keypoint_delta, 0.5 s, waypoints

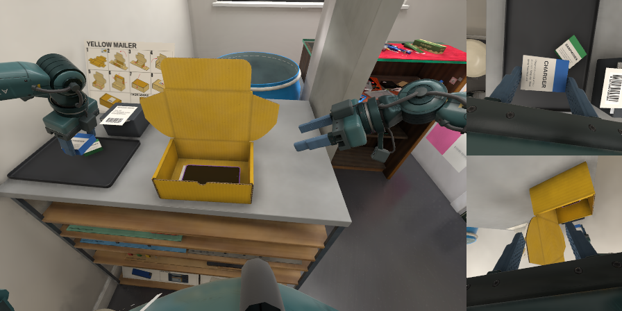R 162 294 381, -76 58 29, -36 -1 -93, 64. L -413 352 435, -36 92 15, 23 -6 97, 68. Base. Head 6 43. Camera 1300, 0 68 73, 100 0 0

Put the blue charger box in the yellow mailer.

R500500500 L670469432496501488503499505 B500500500 E500500
